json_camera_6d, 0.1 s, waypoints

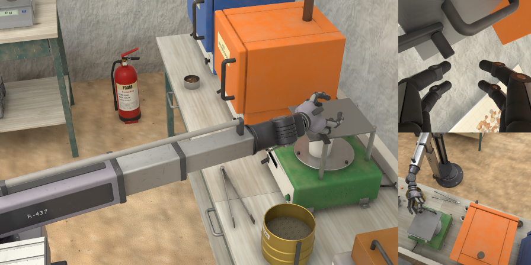R 389 -68 1638, 67 -25 70, -54 -81 22, 42, tips 18 -28 145, 18 30 147, -18 30 147, -18 -30 147. Camera 1288, -1 -80 -60
{"arm": {"position": [0.389, -0.068, 1.638], "rotation": [-0.513, 0.527, 0.678, -0.540, -0.812, 0.222], "gripper": 0.042, "thumb": [0.018, -0.028, 0.145], "index": [0.018, 0.030, 0.147], "middle": [-0.018, 0.030, 0.147], "ring": [-0.018, -0.030, 0.147]}}

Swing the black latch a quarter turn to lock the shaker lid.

{"arm": {"position": [0.349, -0.057, 1.608], "rotation": [-0.391, 0.558, 0.732, -0.488, -0.800, 0.349], "gripper": 0.058, "thumb": [0.018, -0.037, 0.147], "index": [0.018, 0.036, 0.147], "middle": [-0.018, 0.036, 0.147], "ring": [-0.018, -0.036, 0.147]}}
